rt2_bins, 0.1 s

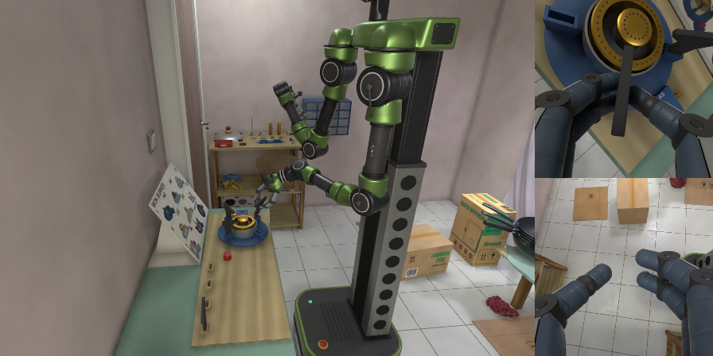R 152 -577 382, -65 -13 -75, -19 98 0, 22, tips 0 -20 145, 12 19 146, -12 19 147. L 430 -62 121, 57 23 -79, 69 -65 31, 2, tips 0 9 144, 12 -9 146, -12 -10 146. Base. Camera 524 1149 784, -9 -91 -40, -99 10 0

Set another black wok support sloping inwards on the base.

0 128 128 128 128 128 128 210 128 128 128 128 128 128 128 128 128 129 128 126 128 126 130 255 128 128 128 128 128 128 128 128 128 128 128 128
